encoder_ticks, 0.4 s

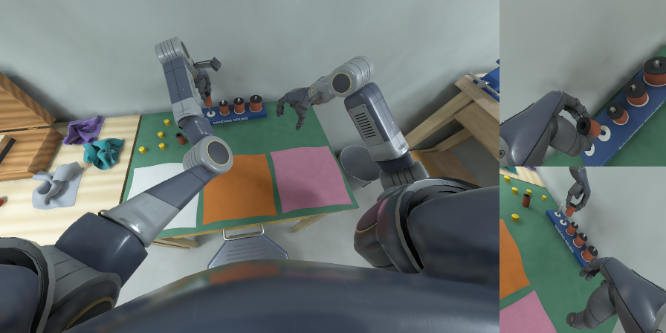R joints 55 58 -61 104 60 -84 2, 506 -210 962, 0 1 -100, 87 49 0, 70, tips 15 4 125, 24 89 125, 6 89 125, -10 40 66, -22 39 59. L joints -30 70 50 53 -35 -73 -21, 698 83 944, -2 -1 -100, -98 19 2, 25, tips 16 -25 124, 24 -65 125, 6 -64 125, -10 -43 56, -22 -42 51. Torso joints 551. Base. Head -8 61. Camera 100 -11 1394, 48 -7 -87, -14 -99 0
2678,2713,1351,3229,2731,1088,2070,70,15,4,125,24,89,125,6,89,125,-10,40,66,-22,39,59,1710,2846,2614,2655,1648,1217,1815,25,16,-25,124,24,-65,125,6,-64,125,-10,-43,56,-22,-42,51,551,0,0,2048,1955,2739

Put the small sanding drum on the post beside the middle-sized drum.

2678,2713,1351,3230,2731,1088,2070,70,15,4,125,24,90,125,6,89,125,-10,40,65,-22,39,59,1709,2819,2619,2650,1662,1245,1814,10,17,-39,121,23,-57,123,6,-56,122,-10,-43,56,-22,-42,51,551,0,0,2048,1955,2739
